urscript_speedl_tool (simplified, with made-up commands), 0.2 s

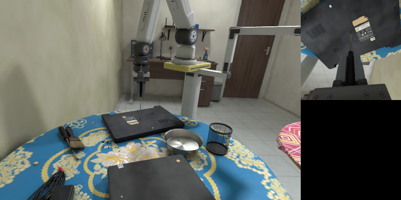R -34 232 741, 0 100 -1, -99 0 -15, 11. Camera 401, 1 34 94, 100 -4 0

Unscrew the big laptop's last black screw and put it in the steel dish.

speedl(in_tool([0.001, 0.004, 0.000, 0.03, -0.02, -1.72]), a=5)
rq_move(255)
